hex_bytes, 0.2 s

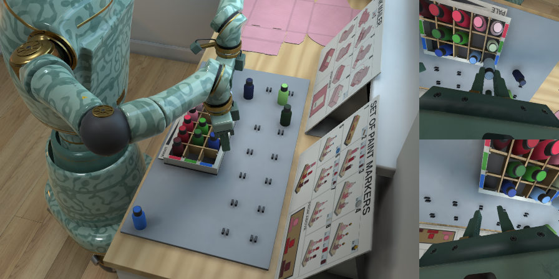R 29 862 792, 12 99 2, -15 0 99, 36. L 41 843 974, 0 100 -1, 28 1 96, 20. Base. Camera 983, -1 74 68, 100 1 0

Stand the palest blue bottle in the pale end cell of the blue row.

8027EA800800800800ACF7FC7FB86D800800800DA5800800800
